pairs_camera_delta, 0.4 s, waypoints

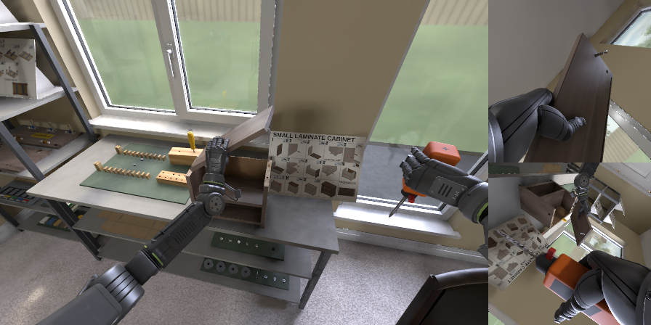R 363 12 428, 44 -40 81, -90 -24 37, 38, tips 5 2 106, 17 61 109, 3 45 101, -10 45 98, -27 63 93. L -59 -61 678, 15 -61 78, -2 78 62, 1, tips 28 -33 102, 17 -51 107, 3 -41 102, -11 -52 103, -23 -53 92. Base. Head 12 38. Camera 1482, 0 -79 -62

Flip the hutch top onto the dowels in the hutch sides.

R: position x=+0 y=+0 z=-1 rotation rx=-0.1 ry=+0.0 rz=+0.0 grip=-15 thumb thumb_x=-2 thumb_y=+19 thumb_z=+1 index index_x=-1 index_y=-19 index_z=-3 middle middle_x=+1 middle_y=-11 middle_z=-7 ring ring_x=+1 ring_y=-9 ring_z=-5 little little_x=+0 little_y=-1 little_z=+0 | L: position x=-2 y=+6 z=+6 rotation rx=+2.8 ry=-8.5 rz=+8.0 grip=-1 thumb thumb_x=-7 thumb_y=-41 thumb_z=-33 index index_x=-3 index_y=+36 index_z=-21 middle middle_x=+2 middle_y=+8 middle_z=-5 ring ring_x=+0 ring_y=+0 ring_z=+0 little little_x=+0 little_y=+0 little_z=+0 | base forward=+0 left=+0 turn_left=+0.0
